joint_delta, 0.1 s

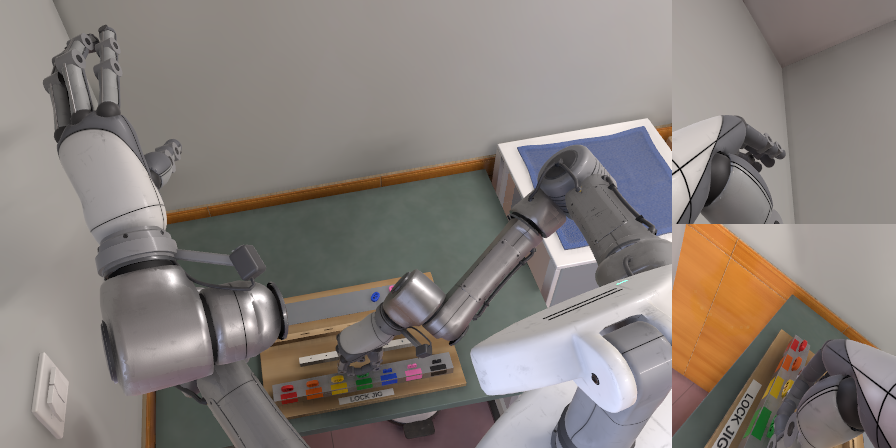R joints 55 52 -96 120 20 -37 51, 489 -72 51, 1 1 -100, 53 85 1, 0, tips 19 45 120, 20 55 120, 7 48 70, -11 46 63. L joints 83 10 15 137 17 -101 37, 502 147 853, 77 -62 -17, -35 -19 -92, 104, tips 9 10 133, 25 -112 135, 6 -113 135, -11 -113 131. Torso joints 810. Base. Camera -7 313 1235, 52 -39 -76, -66 -75 -8

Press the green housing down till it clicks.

R491494498486496504498500t501507498i501493499m500501504r500499504 L500500500497500503499500 T499 B500500500
